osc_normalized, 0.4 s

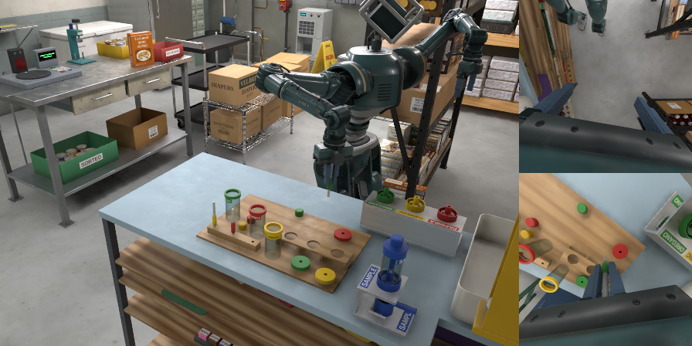R 260 -535 209, 0 -1 -100, 47 88 -1, 13. L 304 246 351, 0 0 -100, -1 100 0, 110. Base. Camera 963 -1516 861, -64 61 -47, 69 73 1

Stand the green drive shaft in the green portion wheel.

[0.247, 0.554, 0.088, 0.000, 0.000, -0.103, 0.81, 0.000, 0.000, 0.000, 0.000, 0.000, 0.000, -1.00, 0.000, 0.000, 0.000]
